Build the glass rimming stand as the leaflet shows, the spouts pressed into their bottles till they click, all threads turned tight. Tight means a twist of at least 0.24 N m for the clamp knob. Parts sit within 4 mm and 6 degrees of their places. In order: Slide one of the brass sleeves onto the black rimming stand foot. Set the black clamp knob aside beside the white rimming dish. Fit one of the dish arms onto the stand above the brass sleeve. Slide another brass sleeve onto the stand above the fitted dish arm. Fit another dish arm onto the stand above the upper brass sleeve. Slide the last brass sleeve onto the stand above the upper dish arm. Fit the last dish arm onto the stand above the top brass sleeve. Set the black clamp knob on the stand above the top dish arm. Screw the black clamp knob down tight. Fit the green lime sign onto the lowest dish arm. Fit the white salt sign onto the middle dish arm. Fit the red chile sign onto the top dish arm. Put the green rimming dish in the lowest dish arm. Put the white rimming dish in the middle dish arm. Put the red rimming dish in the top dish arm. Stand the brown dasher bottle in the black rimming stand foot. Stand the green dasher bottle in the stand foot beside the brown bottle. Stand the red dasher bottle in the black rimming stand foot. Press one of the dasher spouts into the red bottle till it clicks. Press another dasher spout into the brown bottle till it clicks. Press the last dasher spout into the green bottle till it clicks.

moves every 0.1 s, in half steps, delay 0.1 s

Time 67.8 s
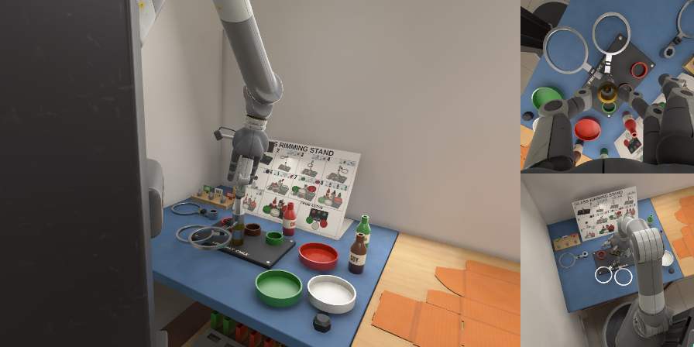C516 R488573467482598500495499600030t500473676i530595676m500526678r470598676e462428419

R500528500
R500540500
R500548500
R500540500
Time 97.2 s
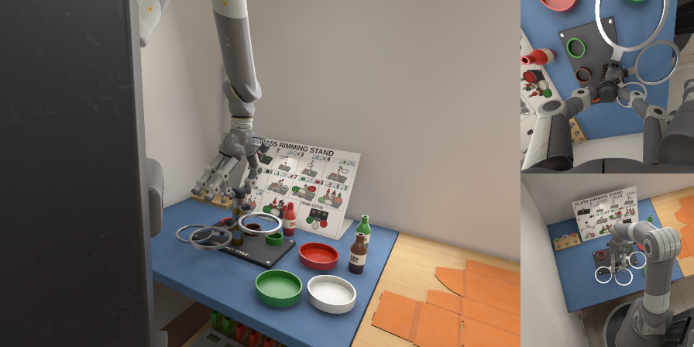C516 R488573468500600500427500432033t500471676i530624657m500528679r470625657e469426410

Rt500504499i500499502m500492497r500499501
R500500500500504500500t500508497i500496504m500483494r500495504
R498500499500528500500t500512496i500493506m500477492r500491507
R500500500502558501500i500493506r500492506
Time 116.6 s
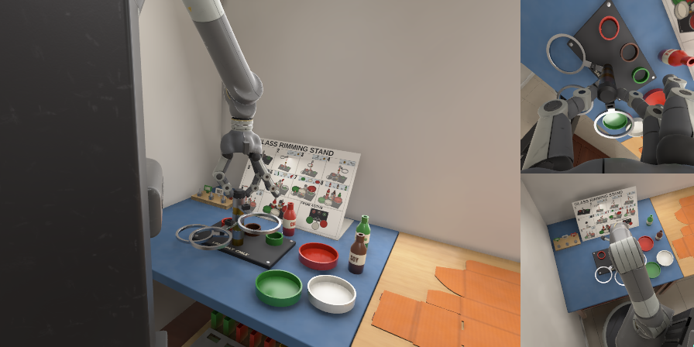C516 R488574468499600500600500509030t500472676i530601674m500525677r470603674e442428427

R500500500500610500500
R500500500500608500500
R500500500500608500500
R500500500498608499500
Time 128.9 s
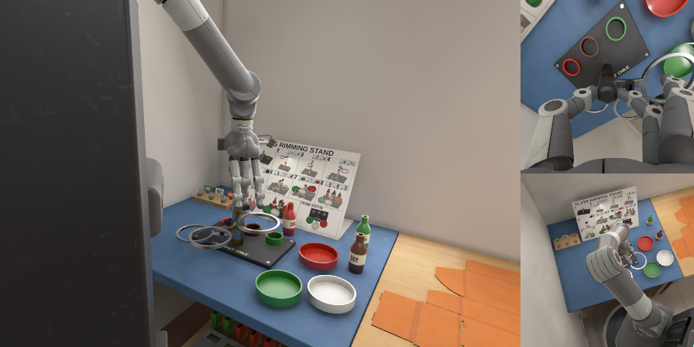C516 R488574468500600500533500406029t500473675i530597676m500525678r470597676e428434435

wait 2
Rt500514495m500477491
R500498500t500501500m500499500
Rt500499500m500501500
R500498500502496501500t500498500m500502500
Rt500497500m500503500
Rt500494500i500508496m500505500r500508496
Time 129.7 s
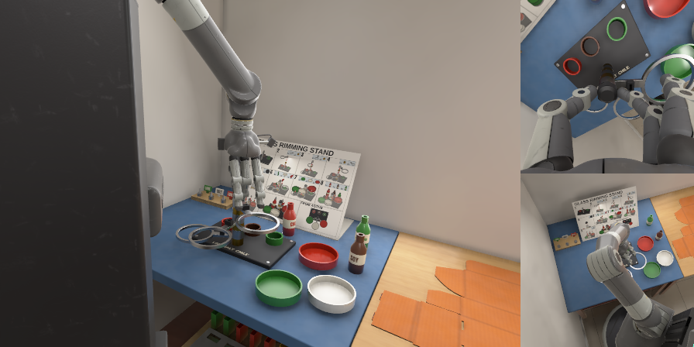C516 R488574468499600500535500406035t500470676i530597676m500528678r470597676e428433435

R500500500t500494500i500516491m500505500r500516491
Rt500496500i500516490m500503500r500516490
Rt500499500i500512492r500512492
R501486498
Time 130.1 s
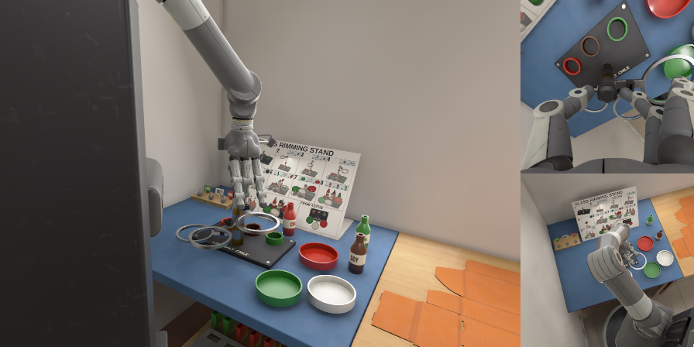C516 R488574468499600500535501406044t500465676i530612667m500532678r470612667e428433435

R500466496i500507495r500506495
R510454476500498500500i500505496r500505496
R524452447498496499500t500501500i500509492m500499500r500509492
R538466425498496499500t500509500i500508493m500490500
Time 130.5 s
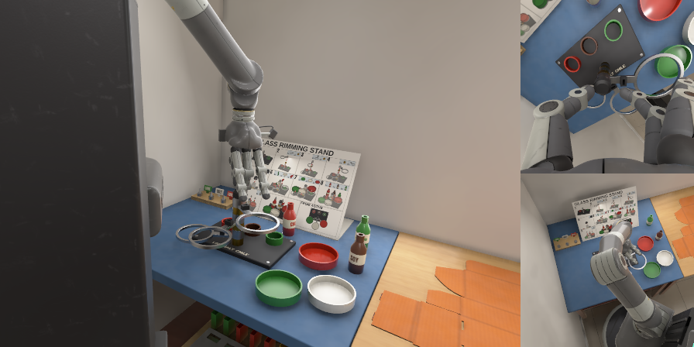C516 R491565462500600500537500407044t500465676i530619662m500532678r470618663e428427427

R542486413500494500500t500503499i500506495m500495499
R543500407500494500500t500511497i500501499m500484495r500502498
R543504407498494499500t500505500i500502498m500495500r500504496
R541516411498494499500t500503501
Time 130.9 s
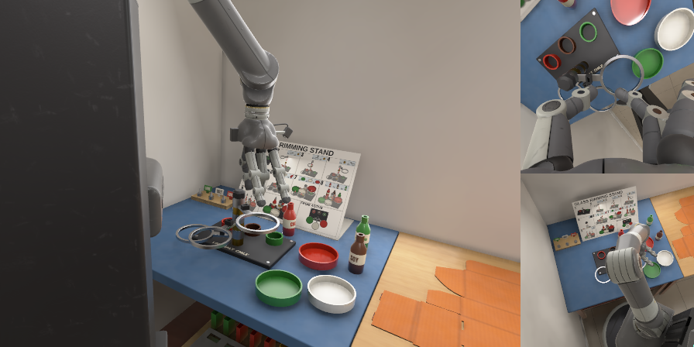C516 R501563442500600501541501409022t500474674i530623659m500520676r470620662e436422419

R537536417497494501500t500502501m500501502
R530558437t500501500m500498500
R520576463498498499500t500510497i500496504m500484494r500502498
R508570482t500502500i500500499m500499500r500505496
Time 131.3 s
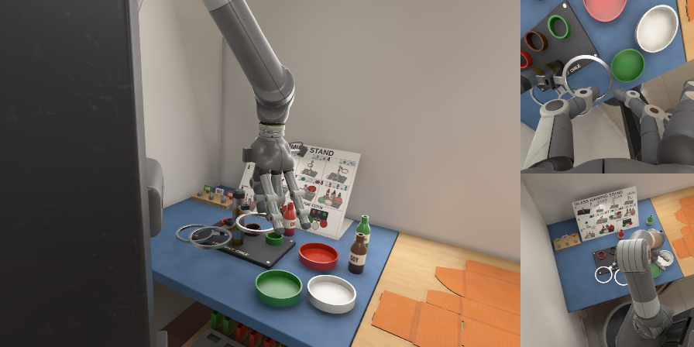C516 R507576428500600500544500410017t500477675i530624658m500517677r470619662e450427423

R502550492t500506498i500498502m500492497r500503497
R499528497t500498502i500503498m500508503r500505496
Rr500505496
hold
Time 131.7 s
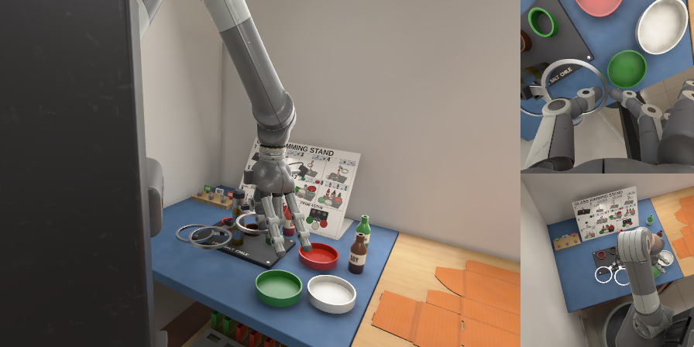C516 R508583427500600499544499410016t500478675i530624658m500518677r470622660e455430427

Rt500500501m500501501
Rt500505500m500496500
Rt500506500
Rt500506500m500495500
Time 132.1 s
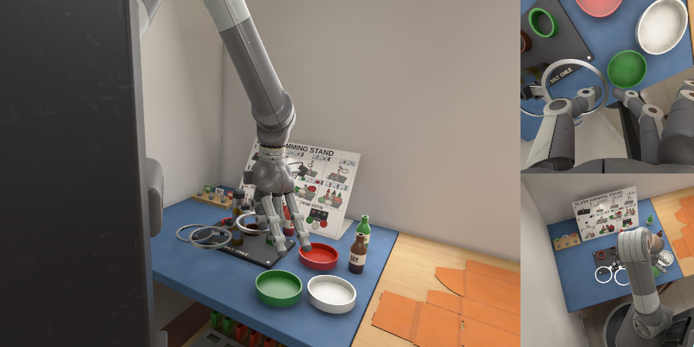C516 R508583427500600499544499410013t500481676i530623658m500517678r470625657e455430427

Rt500506500m500496500
Rt500506500m500496500
Rt500501500m500495500
Rm500495500
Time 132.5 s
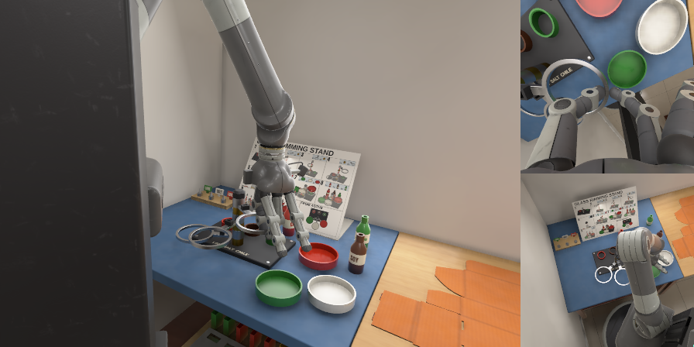C516 R508583427500600499544499410004t500485677i530623658m500512678r470625657e455430427

Rt500506497i500501499m500493497r500499501
Rt500516493i500498502m500482491r500495504
Rt500523489i500494505m500471484r500493506
R503500502500498500500t500524488i500491507m500469482r500493506
R505500503500496500500i500491507r500492506
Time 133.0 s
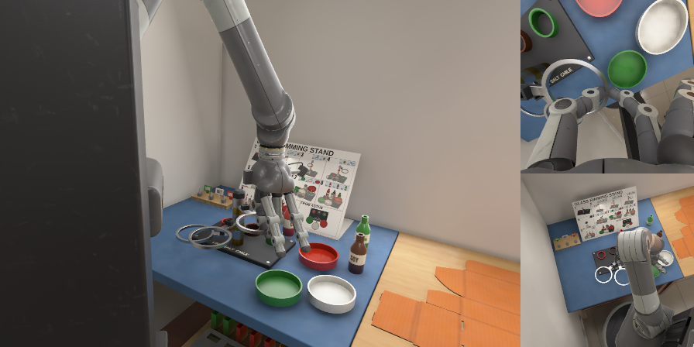C516 R508583427500600499545499410000t500487676i530616664m500511677r470619662e455430427

R508498502500494500500i500494504r500492506
R510498503500494500500i500497502r500492506
R510500503500494500500r500492505
R508498502r500492505
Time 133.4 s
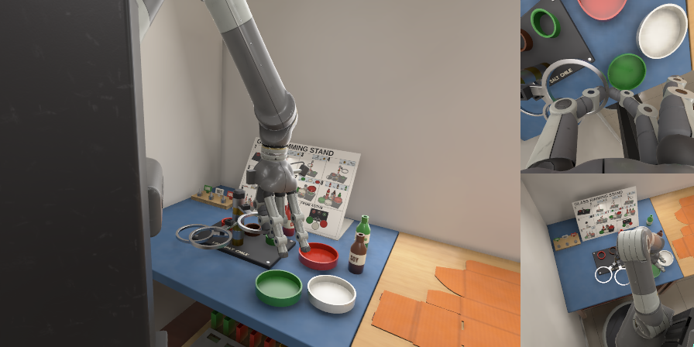C516 R509583428500600499548499413000t500487676i530606672m500510677r470609669e456431428

R505498503501498498500
Ri500502498m500469482r500493504
R500498500502498501500
hold
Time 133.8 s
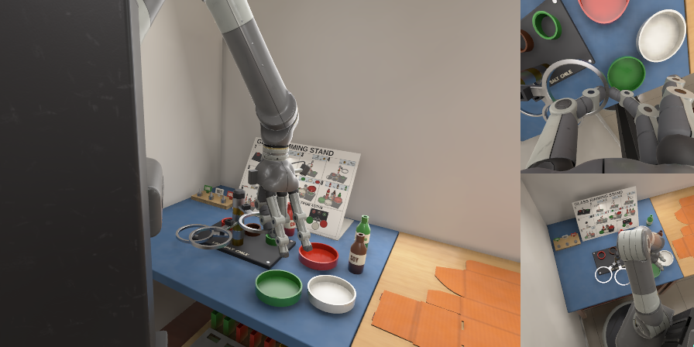C516 R510583428500600500549500413000t500487676i530603673m500511677r470601674e456431427

hold
Rr500498501
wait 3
Rt500516493i500504497m500477488r500499500
Rt500505498i500502499m500493497r500499500
Rt500499500i500501500m500501500r500501500
Rt500498500m500502500
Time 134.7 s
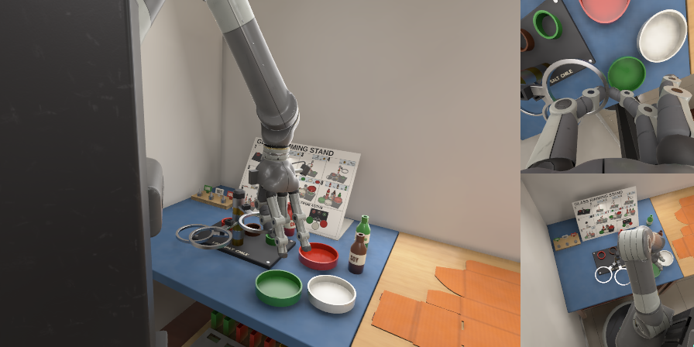C516 R510583428500600500550500413002t500487676i530601675m500512678r470597675e456431427

Rt500497500m500503500
Rt500496500i500502499m500503500r500501499
Rt500495500i500512492m500504500r500512493
Rr500518488
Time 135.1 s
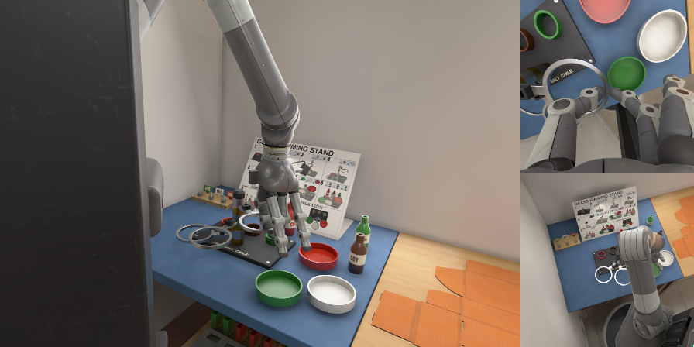C516 R510583428500600500550500413009t500483676i530604673m500515678r470600675e456431427

Rt500498500i500515489r500518488
Ri500510492r500510492
Rr500508493
Ri500507494r500505496
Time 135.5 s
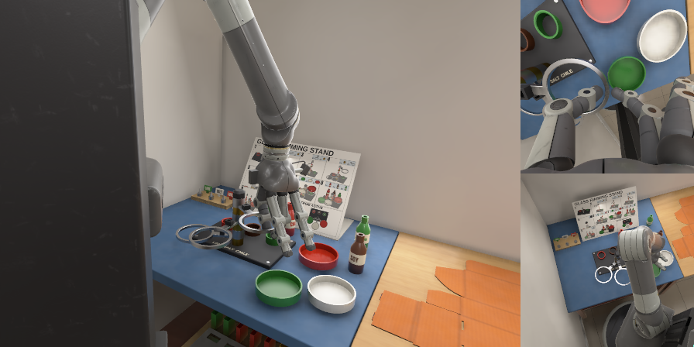C516 R510583428500600500550500413014t500480676i530617663m500517678r470617664e456431427

Ri500507494r500505496
hold
Rr500505496
Rr500504496
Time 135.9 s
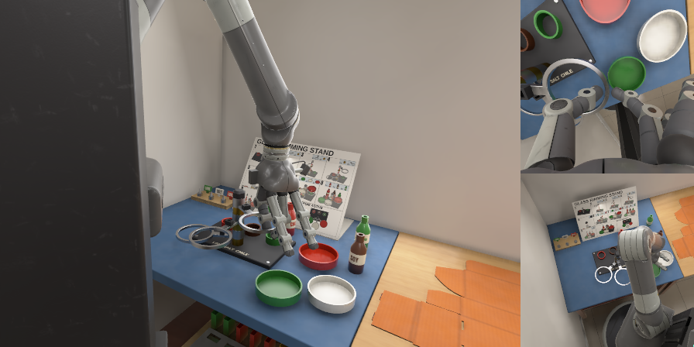C516 R510583428500600500550500413014t500480676i530624657m500518678r470622660e456431427

hold
Rr500504497
Rr500505496
Rr500503497
hold
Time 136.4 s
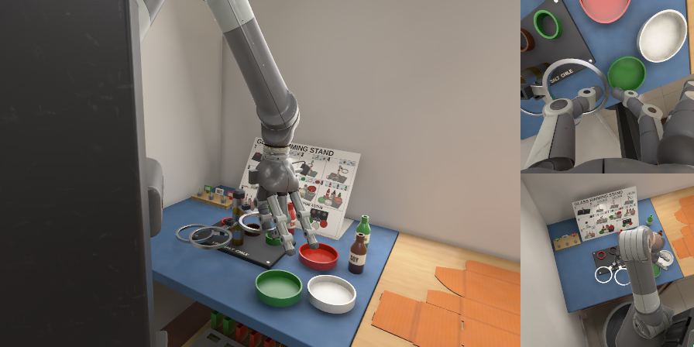C516 R510583428500600500550500413014t500480676i530625657m500518678r470625657e456431427

hold
R500480500r500503497
R498456503
R488440521500502500500
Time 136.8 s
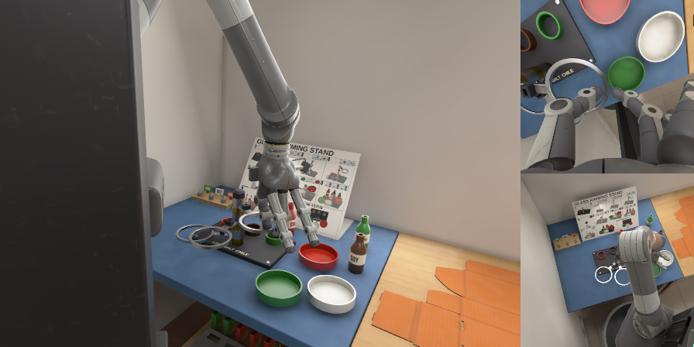C516 R510578429500600500550500413014t500480676i530625657m500518678r470622659e453428425

R477438540500504500500t500496500m500504500
R464456565499508502500t500488500m500512500
R457474581499508502500t500486500m500514500
R454484589498508499500
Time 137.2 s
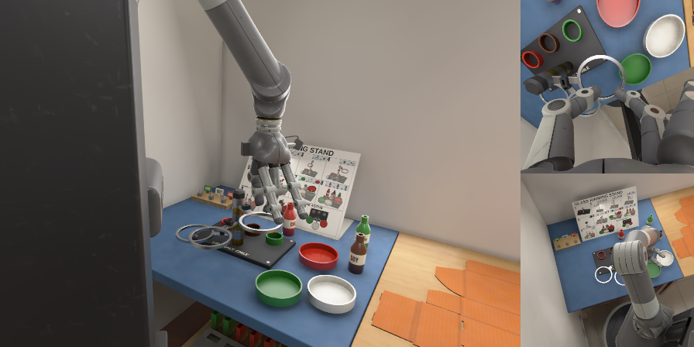C516 R503568442500600500545500411032t500472676i530625657m500527678r470622659e440425423

R450484589500510500500
R451484587500508500500
R455488585501508503500
R462516568501506503500
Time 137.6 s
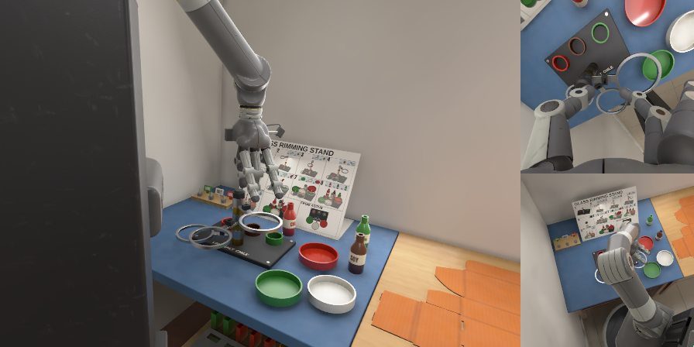C516 R492565461500600500539500408043t500466676i530625657m500532678r470622659e428427427

R473542549502504501500
R487546525
R497536505
R501520498
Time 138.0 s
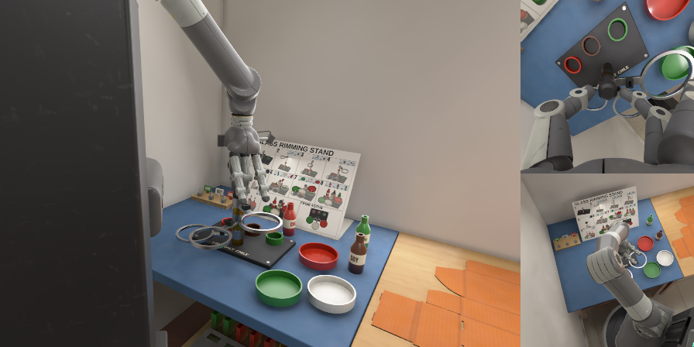C516 R488573468500600500537500407043t500466676i530625657m500532678r470622659e427433435

hold
hold
Rt500505500m500496500r500502498
Rt500506500m500495500
Rm500495500
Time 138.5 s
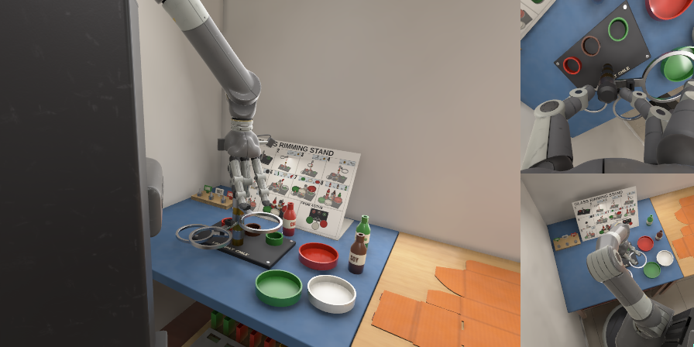C516 R488574468500600500537500407040t500468676i530625657m500530678r470622660e428433435

Rt500506500m500495500r500503497
Rt500506500m500495500
Rt500506498i500499501m500492498r500503497
Rt500516494i500495504m500476491r500500499
Rt500525489i500493506m500462482r500497503
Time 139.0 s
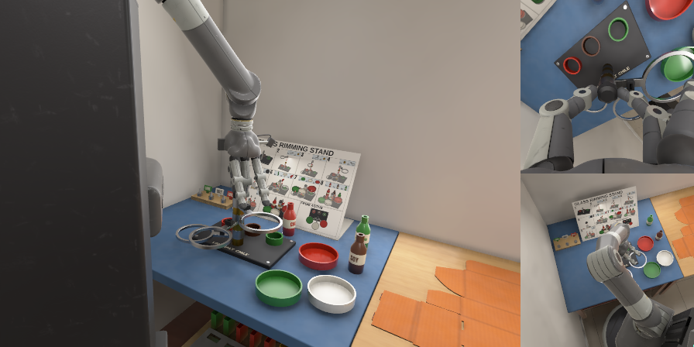C516 R488574468500600500537501407030t500473676i530623658m500526678r470620661e428433435

R501500498500502500500t500528487i500493506m500459479r500494505
R501498498500510500500t500528488i500492506m500458479r500494505
R501498498500518500500t500528488i500492506r500493505
R501498498500526500500i500492506r500494504
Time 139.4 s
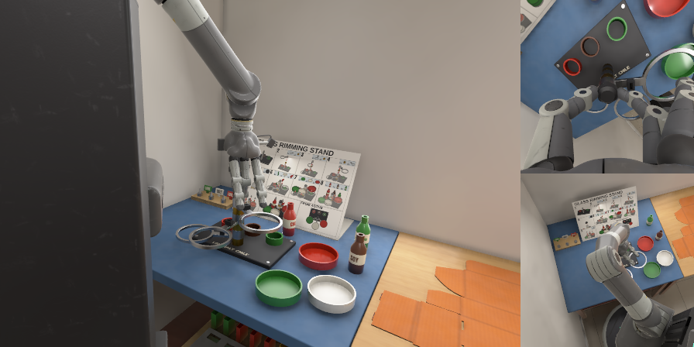C516 R488574468500600500530500405028t500474676i530614666m500525677r470612667e427434436

R501498498500532500500i500492505r500496503
R500498500500534500500i500492505r500495503e488506505
R500498500500536500500
R500498500500538500500i500494503r500498501
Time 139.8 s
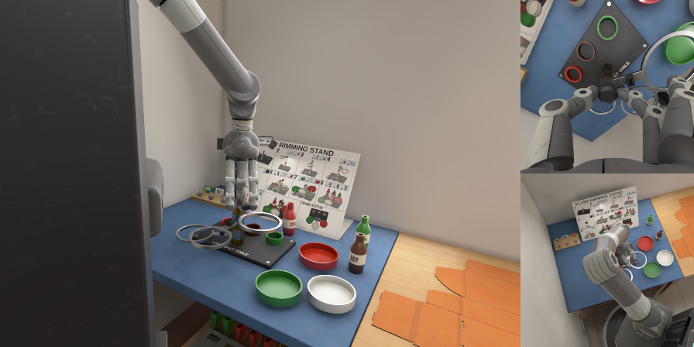C516 R488574468500600500506500400028t500474676i530605672m500525677r470606672e424436437

R500498500500538500500r500497501
R498498499500538500500i500495502r500497502
R499498497500536500500i500495502r500496502
R501500498500532500500i500495502r500496502
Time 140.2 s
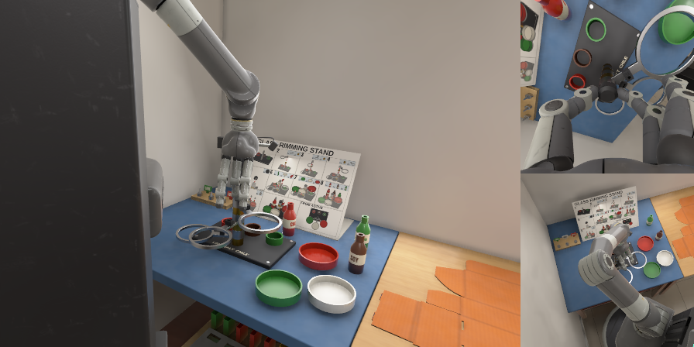C516 R488574468500600500480500402028t500474676i530598675m500525677r470603673e421438439

R501500498500526500500r500498501
R501498498500516500500r500498501
hold
hold
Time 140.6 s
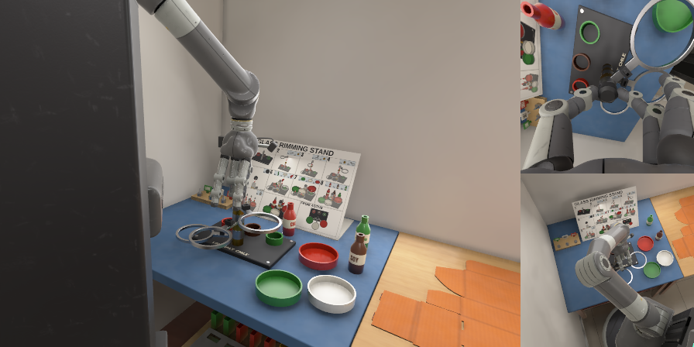C516 R488574468500600500471500404028t500474676i530595676m500525677r470599675e419439440

Rt500515495m500478492
Rt500501500m500499500r500501500
R498496499t500499500m500501500
R498498499t500498500m500502500
Rt500497499m500503499
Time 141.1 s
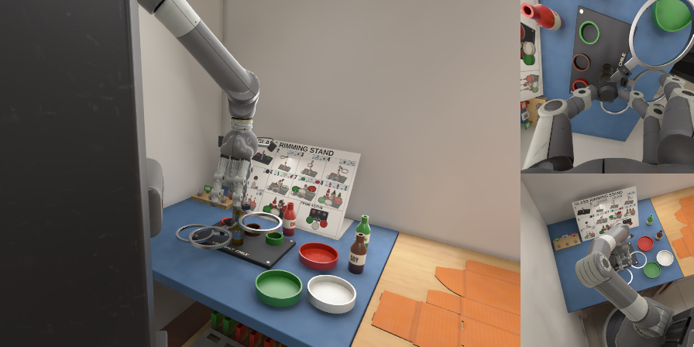C516 R488574468500600500469500405034t500471676i530595676m500528678r470601675e419439440

Rt500495500i500508496m500505500r500507496
Rt500494499i500516491r500515490
Rt500496500i500517490r500515490
R500486500i500516490m500501500
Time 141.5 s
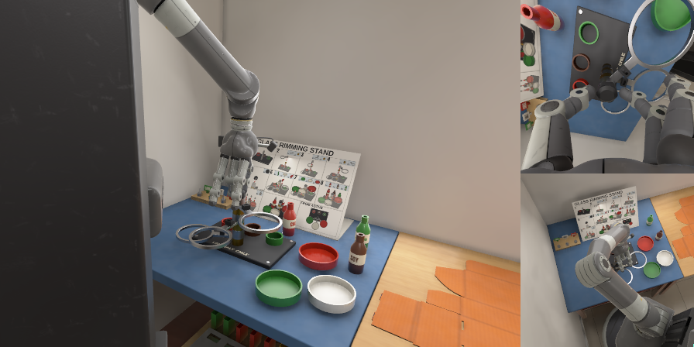C516 R488574468500600500469500405043t500466676i530608669m500532678r470613667e419439440

R500462500i500512491r500509493
R493450519499488497500i500510492r500506495
R483454548499470495500t500501500i500508494r500507493
R474470575498454492500t500509500m500491500
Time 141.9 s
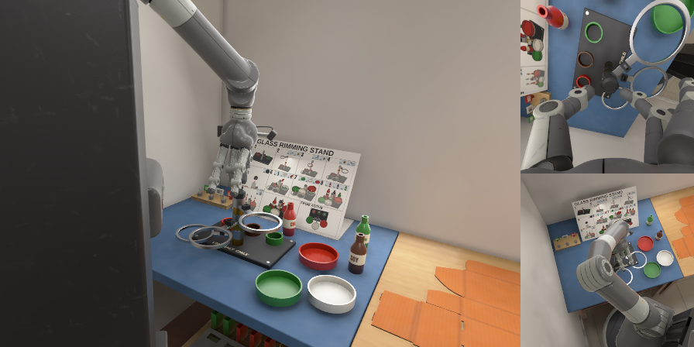C516 R486564472502600500479501402044t500465676i530622659m500532678r470621660e415436435

R469488588497444489500t500512500m500488500
R467498592499442490500t500512500m500488500
R466500594502442489500t500501500m500499500
R468500593503442488500t500508498i500498502m500488496r500503497
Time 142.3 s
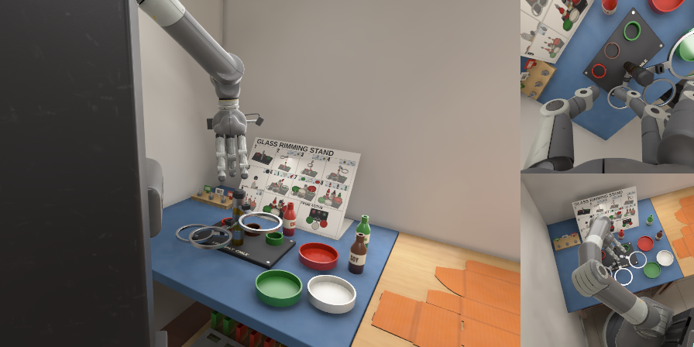C516 R479563493510599502523499403022t500476676i530625657m500521678r470619662e411438437

R468500593504440489500t500504500i500500499m500496500r500505495
R467500592506440490500
R468500590508442491500t500501500i500501499m500500501
R469498591510442492500t500512496i500500499m500482493r500503497
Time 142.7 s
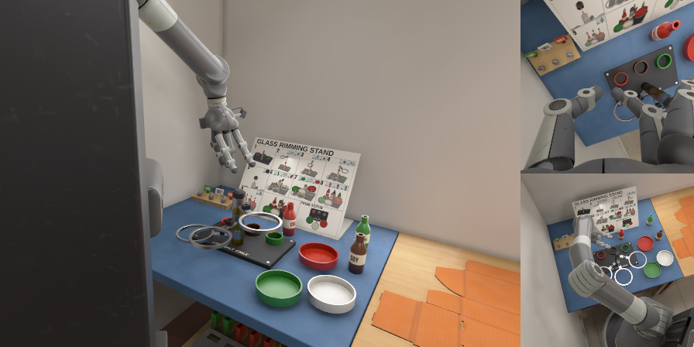C516 R471563513515598511564498423014t500480675i530621660m500517678r470619662e410442440

R469498591510442492500t500500501i500504496m500499500r500506495
R469500591511442493500t500507498i500502498m500490497r500504496
R471500592513442494500t500496502i500505496m500509504r500508493
R472498590514442496500r500504497
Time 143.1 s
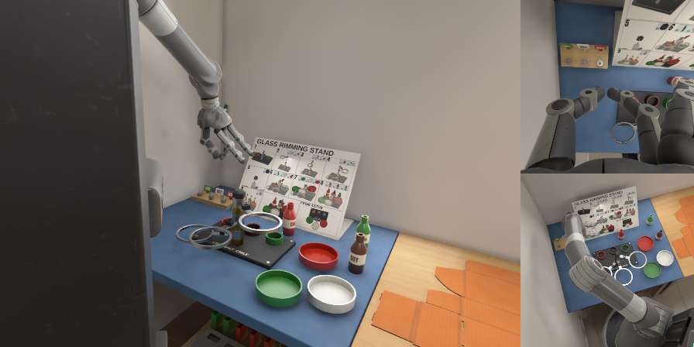C516 R464563534513596524591497460000t500485674i530619662m500509675r470622659e415444444

R472498590513440498500
R474500591513440498500i500504496
R473500593514442499500
R474504587515442502500
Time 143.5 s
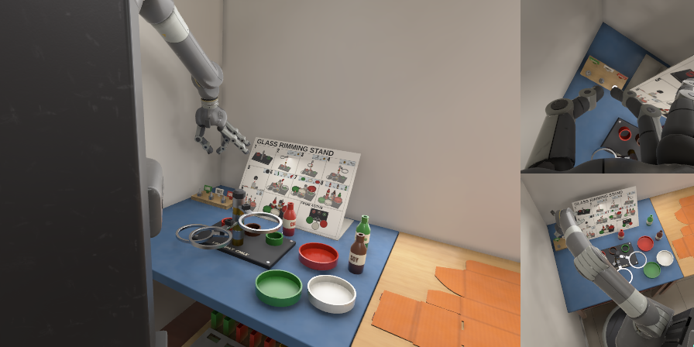C516 R456563555501594535600497505011t500482676i530622659m500516678r470624657e427449450

R477508582514442504500i500504496
R486534559513442505500i500503497
R497570528513440505500
R505592508514442508500
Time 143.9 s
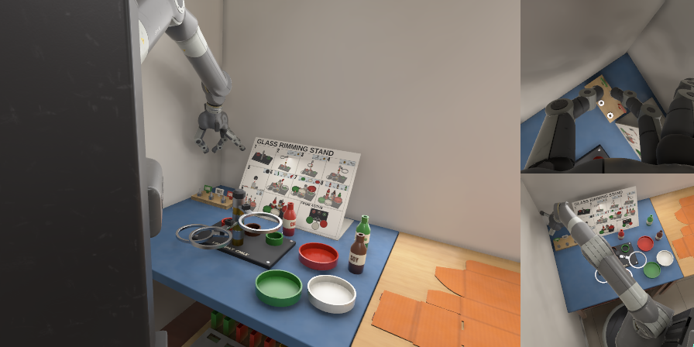C516 R452571568482590539587497549012t500481676i530621660m500516678r470625657e443461457

R508596502513442510500
R507594500510446511500i500503497
R504586500508452510500
R503570499508466507500
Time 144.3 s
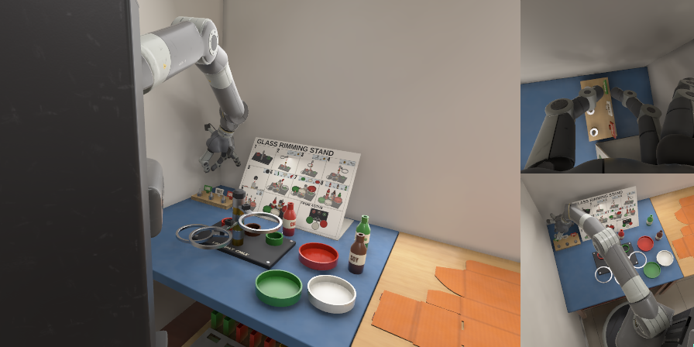C516 R452591569461586533560497580012t500481676i530620661m500516678r470625657e460483462

R504552498504484505500i500503497
R502530497
R501512498i500503497
R500502500i500506494
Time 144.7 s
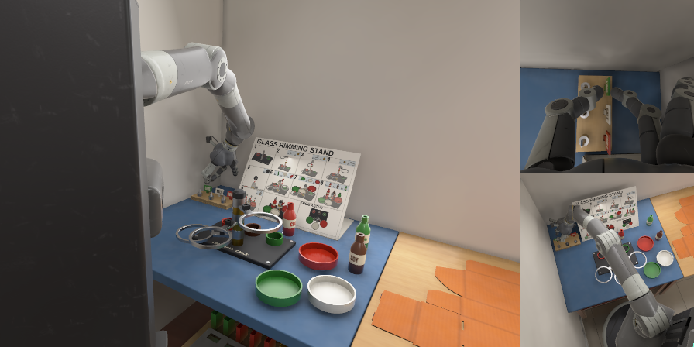C516 R453599569457585531554496584012t500481676i530618663m500516678r470625657e463491463

hold
hold
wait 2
R501518503498500499500
R501536505498498499500
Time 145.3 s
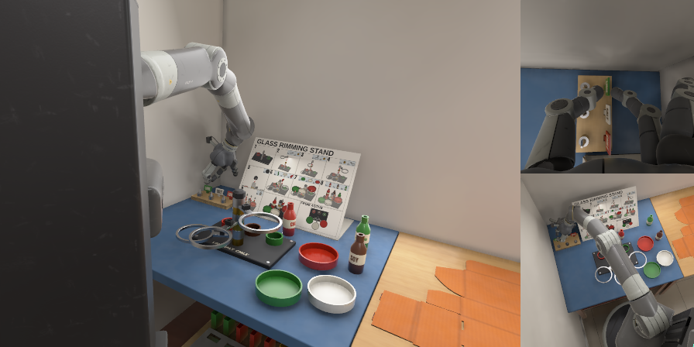C516 R453599569457585532554496584012t500481676i530619662m500516678r470625657e463493464

R500544504
R500536500t500504500m500496500
R501520498t500505500m500495500
R500506500t500505500m500495500
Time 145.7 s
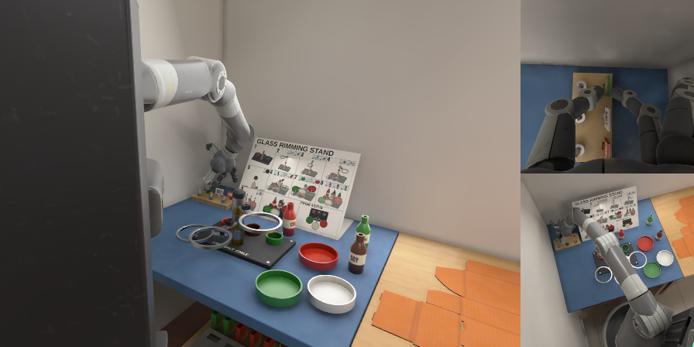C516 R453608569457585530553497585009t500483676i530619662m500515678r470625657e463500465

Rt500505500m500494500
Rt500505500m500494500
Rt500501500m500497499
Rt500503498i500503497m500493496r500496504
